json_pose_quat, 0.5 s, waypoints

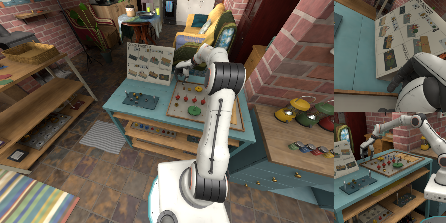R 777 -37 88, 2 3 -100, 75 66 4, 24, tips 22 35 177, 22 98 178, 9 61 105, -14 57 93, -30 55 85. Base. Head -6 51. Camera 18 148 645, 62 -6 -78, -10 -100 0
{"arm": {"position": [0.777, -0.037, 0.088], "rotation": [0.003, 0.410, 0.912, 0.019], "gripper": 0.024, "thumb": [0.022, 0.035, 0.177], "index": [0.022, 0.098, 0.178], "middle": [0.009, 0.061, 0.105], "ring": [-0.014, 0.057, 0.093], "little": [-0.030, 0.055, 0.085]}, "base": [0.000, 0.000, 0.000], "head": [-0.100, 0.896]}

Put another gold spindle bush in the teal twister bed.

{"arm": {"position": [0.825, -0.077, 0.066], "rotation": [0.013, 0.432, 0.901, 0.021], "thumb": [0.022, 0.034, 0.177], "middle": [0.009, 0.062, 0.105]}, "head": [-0.101, 0.895]}
